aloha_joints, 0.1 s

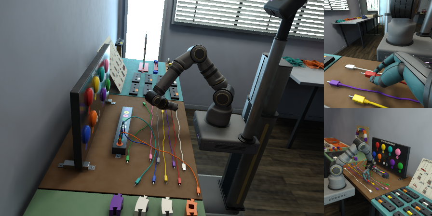R joints 21 38 38 111 -36 98 -120, 319 -58 48, -4 -72 -69, -100 9 -3, 2, tips 13 28 104, 14 49 105, 6 37 55. Torso joints 450. Base. Camera 473 1201 734, -7 -88 -48, -99 2 12
[0.371, 0.660, 0.661, 1.936, -0.632, 1.706, -2.102, 0.03, 0.013, 0.028, 0.104, 0.014, 0.049, 0.105, 0.006, 0.037, 0.055, 0.450, 0.000, 0.000, 0.000]

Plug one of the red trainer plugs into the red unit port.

[0.427, 0.586, 0.730, 1.817, -0.490, 1.715, -2.177, 0.00, 0.014, 0.033, 0.103, 0.013, 0.045, 0.104, 0.006, 0.037, 0.055, 0.450, 0.000, 0.000, 0.000]
